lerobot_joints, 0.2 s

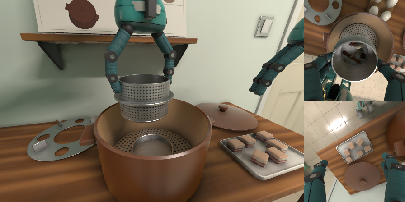R joints 86 100 -78 117 103 -81 -29, 369 -394 200, 0 0 -100, 43 90 0, 126, tips 0 -75 146, 12 74 147, -12 74 147. L joints 100 22 -66 80 -89 97 0, 441 -66 222, 0 0 -100, 20 -98 0, 97, tips 0 59 146, 12 -56 147, -12 -56 147. Torso joints 482. Base. Head -14 22. Camera 198 -23 275, 90 -23 -37, -24 -97 0
{"right_j1.pos": 85.9, "right_j2.pos": 99.8, "right_j3.pos": -77.9, "right_j4.pos": 116.5, "right_j5.pos": 102.5, "right_j6.pos": -81.1, "right_j7.pos": -29.2, "right_grip.pos": 100, "right_thumb_x.pos": 0.0, "right_thumb_y.pos": -74.9, "right_thumb_z.pos": 145.6, "right_index_x.pos": 11.5, "right_index_y.pos": 73.7, "right_index_z.pos": 146.7, "right_middle_x.pos": -11.5, "right_middle_y.pos": 73.7, "right_middle_z.pos": 146.7, "left_j1.pos": 100.1, "left_j2.pos": 22.3, "left_j3.pos": -66.1, "left_j4.pos": 80.1, "left_j5.pos": -88.5, "left_j6.pos": 97.5, "left_j7.pos": 0.1, "left_grip.pos": 77, "left_thumb_x.pos": 0.0, "left_thumb_y.pos": 58.9, "left_thumb_z.pos": 145.7, "left_index_x.pos": 11.5, "left_index_y.pos": -55.5, "left_index_z.pos": 147.0, "left_middle_x.pos": -11.5, "left_middle_y.pos": -55.9, "left_middle_z.pos": 147.1, "t1.pos": 481.8, "forward.pos": 0.0, "left.pos": 0.0, "turn_left.pos": 0.0, "pan.pos": -14.1, "tilt.pos": 21.9}

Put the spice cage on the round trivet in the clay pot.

{"right_j1.pos": 85.9, "right_j2.pos": 99.8, "right_j3.pos": -77.9, "right_j4.pos": 116.5, "right_j5.pos": 102.6, "right_j6.pos": -81.0, "right_j7.pos": -29.2, "right_grip.pos": 100, "right_thumb_x.pos": 0.0, "right_thumb_y.pos": -74.9, "right_thumb_z.pos": 145.6, "right_index_x.pos": 11.5, "right_index_y.pos": 73.6, "right_index_z.pos": 146.8, "right_middle_x.pos": -11.5, "right_middle_y.pos": 73.6, "right_middle_z.pos": 146.8, "left_j1.pos": 100.1, "left_j2.pos": 19.2, "left_j3.pos": -67.0, "left_j4.pos": 76.5, "left_j5.pos": -89.9, "left_j6.pos": 95.9, "left_j7.pos": -0.7, "left_grip.pos": 66, "left_thumb_x.pos": 0.0, "left_thumb_y.pos": 44.2, "left_thumb_z.pos": 146.7, "left_index_x.pos": 11.5, "left_index_y.pos": -44.0, "left_index_z.pos": 147.9, "left_middle_x.pos": -11.5, "left_middle_y.pos": -44.3, "left_middle_z.pos": 147.9, "t1.pos": 481.8, "forward.pos": 0.0, "left.pos": -0.1, "turn_left.pos": 0.0, "pan.pos": -14.0, "tilt.pos": 21.9}
